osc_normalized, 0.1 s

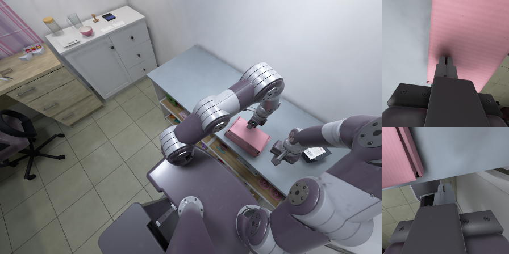R 380 -157 153, 0 -18 -98, 5 -98 18, 4. L 494 36 91, 0 0 -100, -100 -5 0, 5. Base. Camera -12 44 790, 32 32 -89, 70 -71 0

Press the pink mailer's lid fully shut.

[0.000, 0.000, 0.000, 0.000, 0.000, 0.000, 0.85, -0.004, 0.000, -0.009, 0.000, 0.000, 0.000, 0.84, 0.000, 0.000, 0.000]
